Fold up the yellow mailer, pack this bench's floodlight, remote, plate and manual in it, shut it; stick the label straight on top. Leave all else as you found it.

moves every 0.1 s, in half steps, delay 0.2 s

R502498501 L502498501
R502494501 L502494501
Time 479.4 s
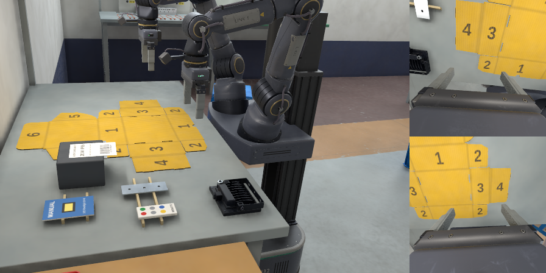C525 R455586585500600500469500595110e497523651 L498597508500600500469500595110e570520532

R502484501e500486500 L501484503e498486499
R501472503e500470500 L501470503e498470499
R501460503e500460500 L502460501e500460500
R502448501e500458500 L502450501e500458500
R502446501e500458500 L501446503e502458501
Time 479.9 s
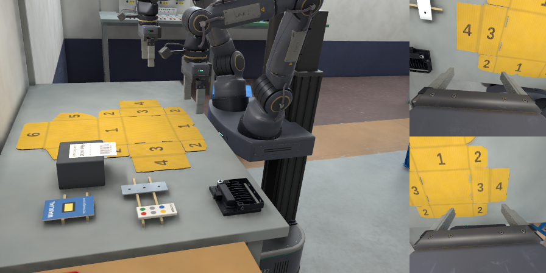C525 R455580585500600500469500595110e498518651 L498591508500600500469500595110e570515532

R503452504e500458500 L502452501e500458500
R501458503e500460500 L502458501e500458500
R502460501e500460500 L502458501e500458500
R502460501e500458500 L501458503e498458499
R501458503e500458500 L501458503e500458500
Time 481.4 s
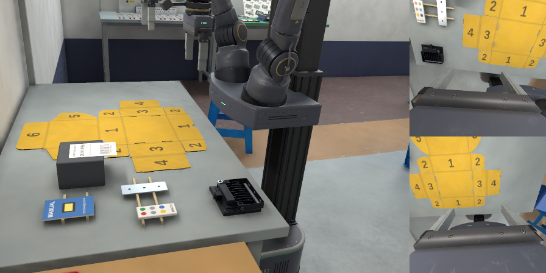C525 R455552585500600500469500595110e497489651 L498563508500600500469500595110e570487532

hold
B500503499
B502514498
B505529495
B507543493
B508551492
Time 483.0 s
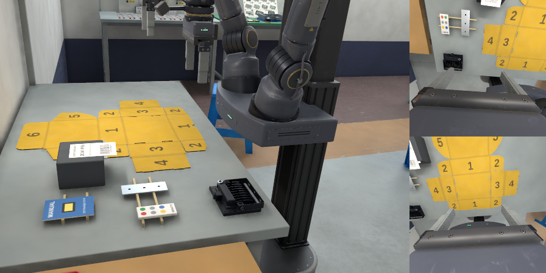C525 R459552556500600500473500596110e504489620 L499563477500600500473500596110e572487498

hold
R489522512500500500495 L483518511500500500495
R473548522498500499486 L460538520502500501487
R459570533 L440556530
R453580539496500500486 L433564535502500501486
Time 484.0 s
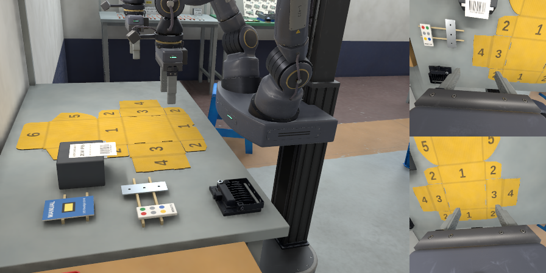C525 R444578566501600497472503596080e494495622 L478584486500600503472497596080e546492492

R454582537497500501492 L433568533502500501493
R455586535497500501500 L433570533504500502500
R456588534497500501495 L435574530503500504494
R461592532497500501500 L441582528
R468590527497500501497 L451582525502500501497
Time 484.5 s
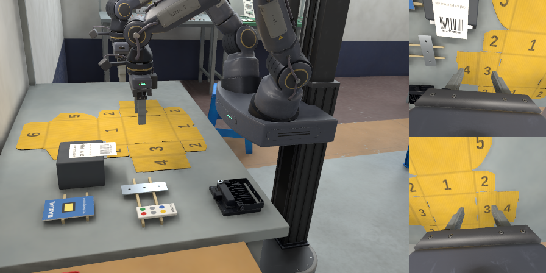C525 R431602576502600495472505596059e482504621 L458603495499600506472494596059e523503492

R476580521 L463574519
R484560514 L474554511
R494532508 L487528507
R499510502 L498510504
L502500501
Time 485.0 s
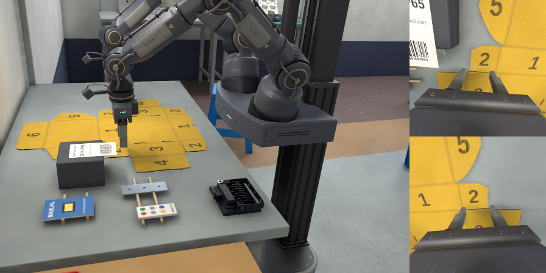C525 R424623582502600494472507596056e473514621 L447622500499600507472493596056e509515493

R502498501498500499500
R502498501
hold
hold
hold
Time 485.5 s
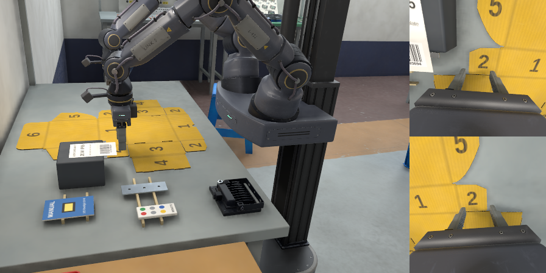C525 R424623582502600493472508596056e472515621 L447623501498600506472493596056e509515493

hold
R504496502 L504496500
hold
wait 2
R502522501502500501500 L499522502
R502542501 L498542504502500501500
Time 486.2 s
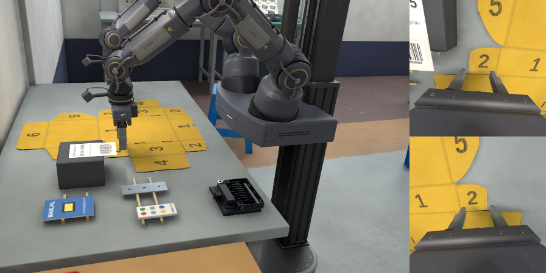C525 R424623582502600493472508596056e473514621 L447623501498600506472493596056e509515493

R501542498 L499542502
R501524498 L501524503
R505510494 L502510510
R506502488 L500502513
R508500484 L497502519
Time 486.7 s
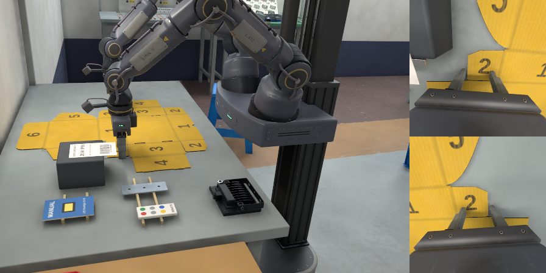C525 R424630582502600494472506596056e470518619 L447630501498600507472493596057e506519493

R506500483 L498500517502500501500
R506496488 L499496515
R506490488 L499490515
R506478488 L499478515
R507466486 L499466515
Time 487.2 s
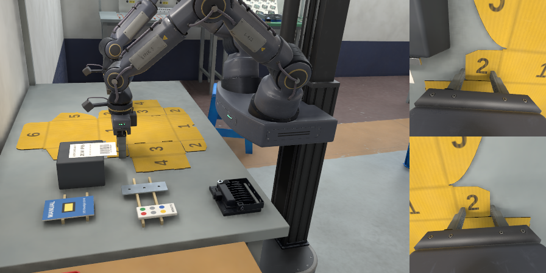C525 R424630581502600495473505596058e470518617 L447630502498600505472494596058e506518494

R508454480 L495454522
R510446471494500499500 L492446529
R512440459486500497500 L488442541513500505500
R515444449478498495487 L485446551523500507487
R516452438469498491500 L482454561531500509500
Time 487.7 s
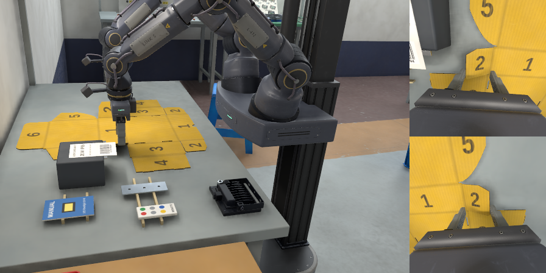C525 R425618577502600492473508596057e474512619 L445618506497600508472492596058e510513496

R517466432465500489476 L480466566536502509476
R516486434463500490500 L480484566537502510500
R516500438463500490486 L480502562537500512466
R516518447463500490500 L483522554537500512500
R515534454466500492500 L487534547535500511500
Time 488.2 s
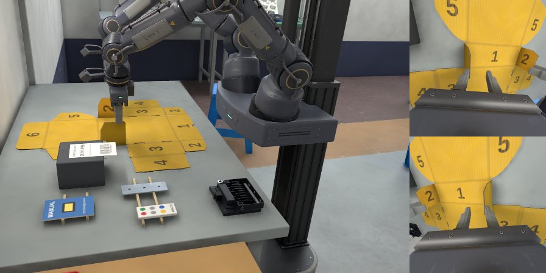C525 R429611561511593464475538589020e473514626 L440610522490593536474462589025e512515489

R513558466480500494500 L492556537521500506500
R509572478492500498500 L495568527
R506554488 L498552517
R503518499502500501500
R503480508513500505500 L505480494490500497500
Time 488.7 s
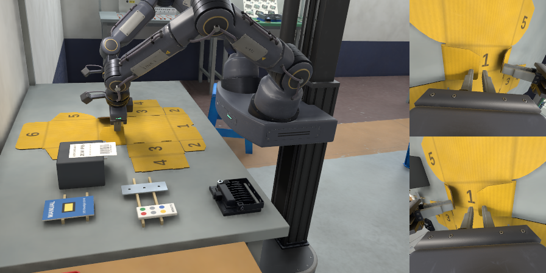C525 R431624552514585449477553582019e465526628 L437624531485585551477447582020e507527483

R499450515523500507500 L510450485476500494500
R503436524529500508500e539440468 L515438480468500493500
R506440532533500510503 L522442475467500490500
R510448537535500511500 L530446473467502490500
R517458533534500508512 L539452473468506493500
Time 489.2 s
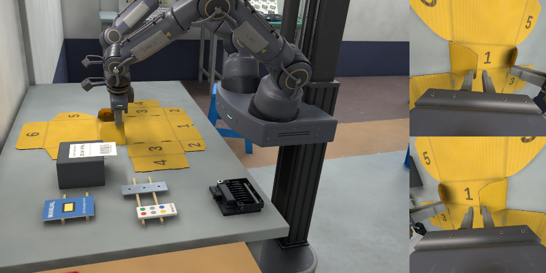C525 R432613557509594468474533591020e473514622 L440613526490594532474466591020e510514493

R526476524528500507500 L548470482475518496500
R531492514521500506509 L554488492484530501500e527476496
R533502506518500505500 L557500498492536503500e528484485
R531506500516500504514 L557504498494536504500
R533514497513500505500 L556504500495536502500
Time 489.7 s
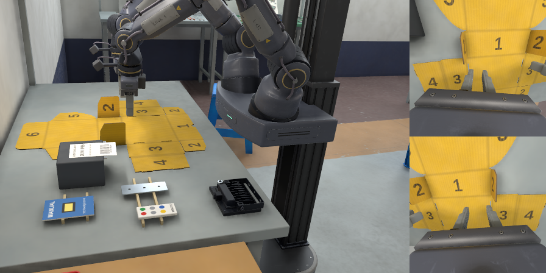C525 R438608562502600491473509596041e482505614 L453607522496599515492485599020e518504497

R532520494512500504519 L556502500495536502500
R530530486508500502500 L556502500494536504500
R522540480504500500524 L554504501494536504500
R518546473 L554506505495536502500
R516546472500500500522 L552506509495534502505
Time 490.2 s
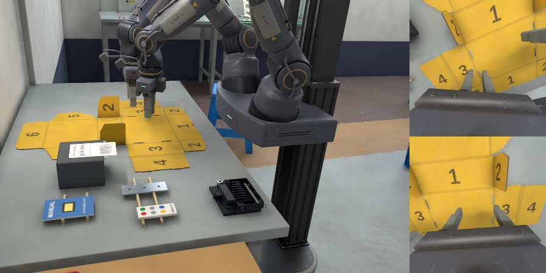C525 R446615559500600500473500596087e484505605 L468608522497599510526491596020e526499495

R517544475 L547508517494536504500
R515538479499500502504 L543510526494536504511
R509524487 L538512535494536504500
L536514539495536502517
R502500501 L535516541495536502500
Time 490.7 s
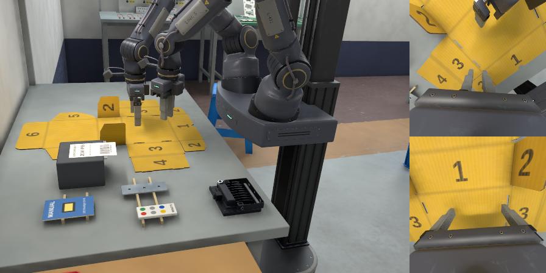C525 R449626553500600501473499596110e481511597 L480611527497600505557497582031e530497497

L535516541494534504505
L535516541494536504500
L535516541495536504506
L535516541496536503500
L535514541495534502506
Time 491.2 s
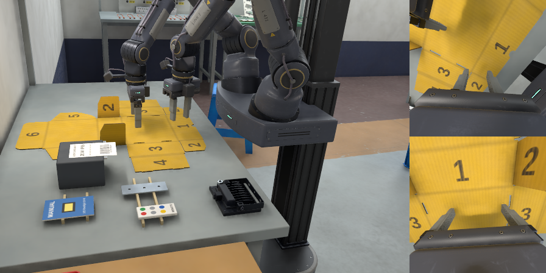C525 R449626553499600500473500596110e481511597 L489616538495600501581503559048e527496503

L534514542494536504500
L534518540494534504500
L526526529496526503500
L517532520497516501500
L510524512499508502500
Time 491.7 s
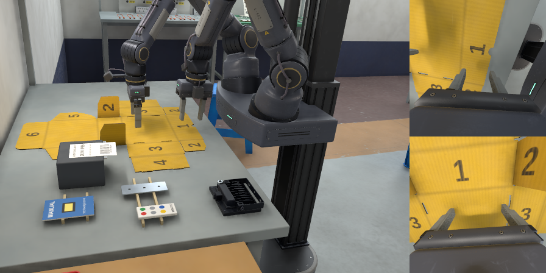C525 R449626553499600500473500596110e481511597 L497621548492600498595508531054e522496513

hold
L502500501500500500500
hold
hold
hold
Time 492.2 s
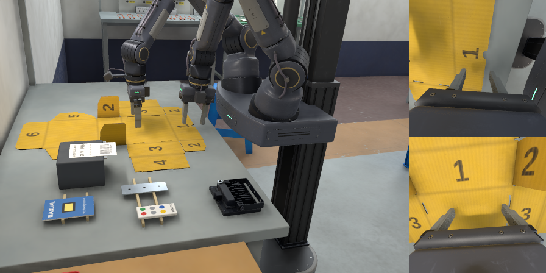C525 R449626553499600500473500596110e481511597 L498624549492600498596508528054e519497516

R499514502 L498520499
R497528501 L496538500500502500500
R499532502 L493532501
R505526503 L496516500
R507518504 L495506497
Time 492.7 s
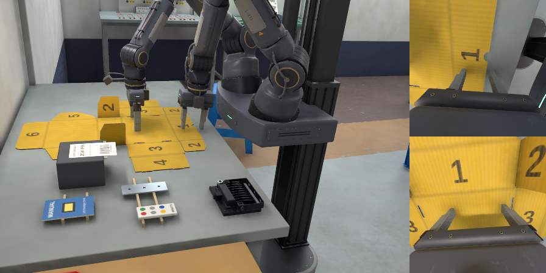C525 R448630553500600500473500596109e480513596 L497630549492600498596508527054e514500520

R509518505 L488502496500500500503
R513518505 L485502494
L482500495
R515518506 L487494495499500506500
L490488497497500510497
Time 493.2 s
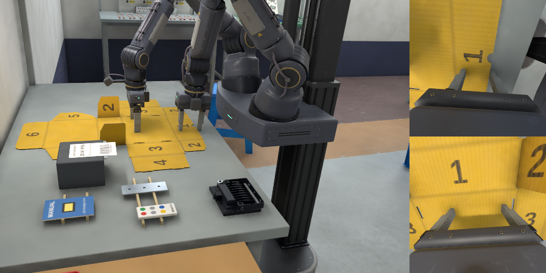C525 R448630553498600499473500596109e480513596 L495630549494600498596507527059e513502518

L489476499496500516500
L489464499494498520500
L481450497494498520500
L473440495495500518500
L454432485495500522500
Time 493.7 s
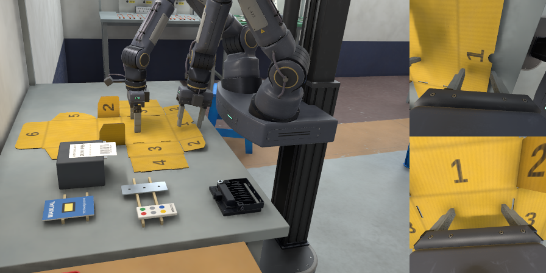C525 R448630553498600499473500596110e480513596 L494624548483598495595517527058e521496522

L434430475495500527500
R498500499500500500500 L515512506500500496500
hold
R500500500499500502500
hold
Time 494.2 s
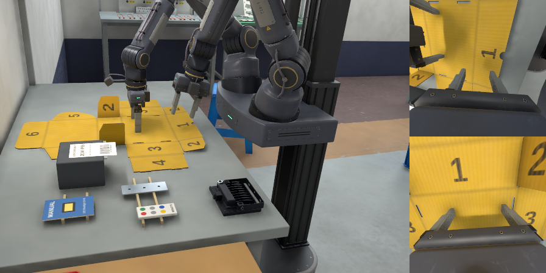C525 R448630553499600500473500596110e480513596 L492619547479598494594522526056e525493520

hold
hold
L530506507503502490500
R502500501 L553514511506502483500
R502504501501500498500 L538528508
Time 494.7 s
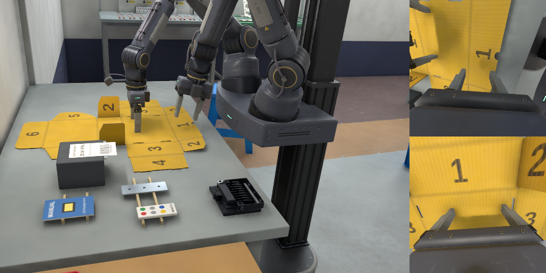C525 R449630553498600499473500596110e480513596 L494619548481598495595519526056e525493519

R502508501500500496500 L513540505502500496500
R504510502 L499538502
R504514502 L492528498
R505514503 L490516497
L488506496
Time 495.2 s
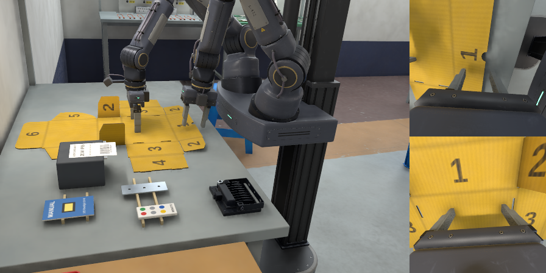C525 R449630553500600500473500596110e480513596 L498627549486599497596514526056e519497524

L488500496
L488496496499500502500
R507514504 L492488498499500506500
L494478499497500510500
L487466498496500512500
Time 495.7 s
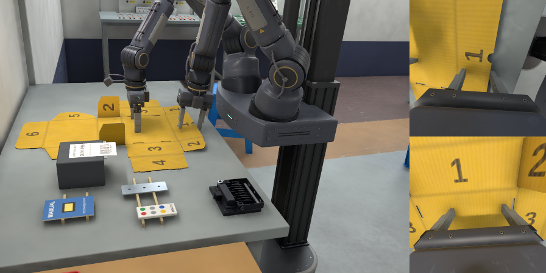C525 R449630553499600500473500596110e480513596 L495628548485599496595515526057e518497524

L482456495497500510500
L472450493496500512500
L463448490497500514500
L451448482497500519500
L439452473495500522500
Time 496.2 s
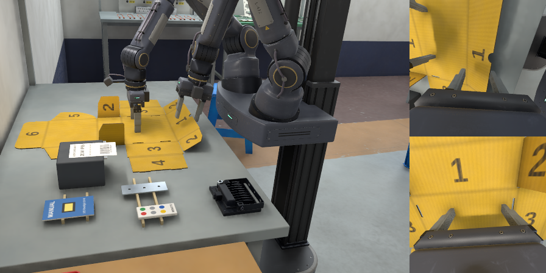C525 R449630553499600500473500596110e480513596 L491617546476597494594524525057e527492519

L430466462500498527500
R505514503 L430482457505498530500
L440498460506498528500e493502505
L454512467504498522500e475514492
L461522471505498521500e462526465
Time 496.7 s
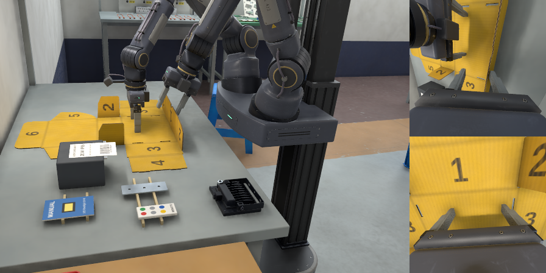C525 R449630553499600500473500596110e480513596 L474610538456590495586544527056e532490517

L467524481507498517500e458534451
L472526488508500511500
L480524492506500505500
L488518494503500504500
L493514496501500503500
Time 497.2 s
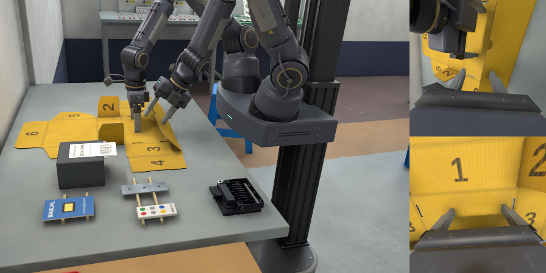C525 R449630553499600500473500596110e480513596 L466616533446584501580551531055e523497508

hold
hold
hold
hold
hold
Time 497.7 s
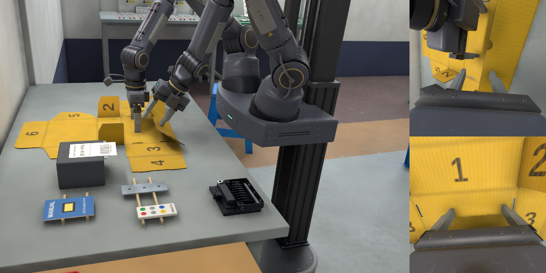C525 R449630553499600500473500596110e480513596 L465617533445584501580551531055e521498506

hold
hold
hold
hold
hold
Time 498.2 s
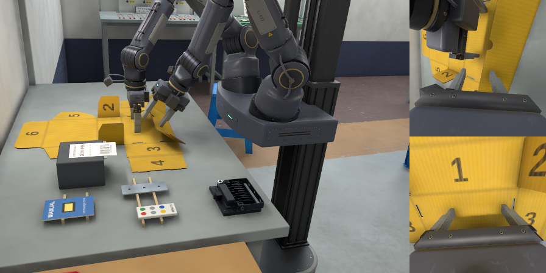C525 R449630553499600500473500596110e480513596 L465617533445584501580552531055e521498506

R505516503 L493514496
R505518503 L489520495497502501500
L489524495
L488528494
L489528495
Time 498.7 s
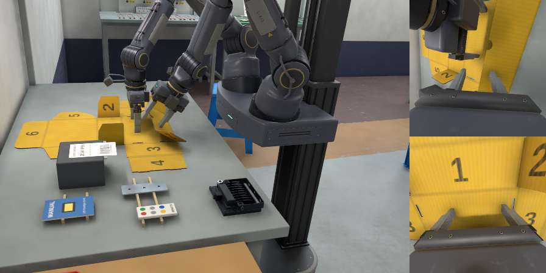C525 R449630553499600500473500596110e479514596 L465618533446584502580551530055e520500505

L491530495
L492528494
L494526495
hold
hold
